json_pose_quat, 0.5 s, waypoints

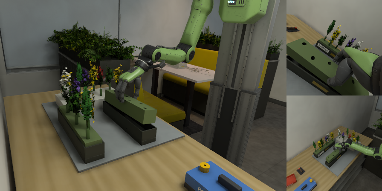R 561 -225 129, 14 1 -99, 97 -20 14, 51, tips 15 11 125, 23 78 125, 6 77 125, -10 42 56. Base. Camera 1159 344 439, -73 -60 -33, -65 76 6
{"arm": {"position": [0.561, -0.225, 0.129], "rotation": [0.042, 0.772, 0.632, 0.058], "gripper": 0.051, "thumb": [0.015, 0.011, 0.125], "index": [0.023, 0.078, 0.125], "middle": [0.006, 0.077, 0.125], "ring": [-0.010, 0.042, 0.056]}, "base": [0.000, 0.000, 0.000]}

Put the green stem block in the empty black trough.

{"arm": {"position": [0.564, -0.225, 0.121], "rotation": [0.029, 0.773, 0.633, 0.040], "gripper": 0.037, "thumb": [0.015, 0.024, 0.123], "index": [0.023, 0.071, 0.125], "middle": [0.006, 0.070, 0.124]}}
